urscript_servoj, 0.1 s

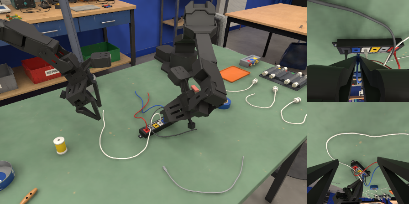R joints 59 13 102 2 38 -9, 306 -46 896, 22 40 -89, -92 39 -5, 66. L joints 33 49 59 31 106 -144, 379 141 845, -71 -14 -69, 10 -99 10, 5. Camera 816 -196 1268, -69 46 -56, 54 84 1
servoj([1.0381, 0.2298, 1.7842, 0.0289, 0.6553, -0.1644]) # right
rq_move(1) # right
servoj([0.5762, 0.8592, 1.0243, 0.5498, 1.8501, -2.5126]) # left
rq_move(235) # left

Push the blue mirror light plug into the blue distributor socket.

servoj([0.5773, 0.8733, 1.0160, 0.5474, 1.8654, -2.5017]) # left
rq_move(255) # left
